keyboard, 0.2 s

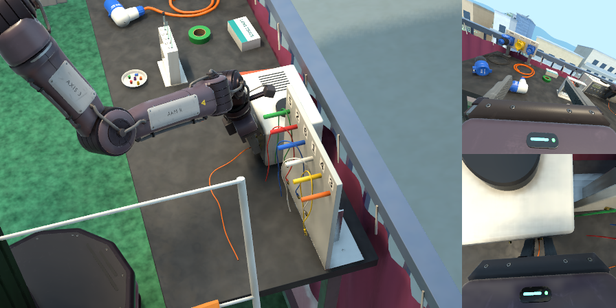R 33 1309 1179, 32 95 -4, 28 -13 -95, 17. L -507 1190 1661, 94 7 32, 33 -29 -90, 110. Base. Camera 2186, -1 75 66, 100 2 0

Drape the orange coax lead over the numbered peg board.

R> x17
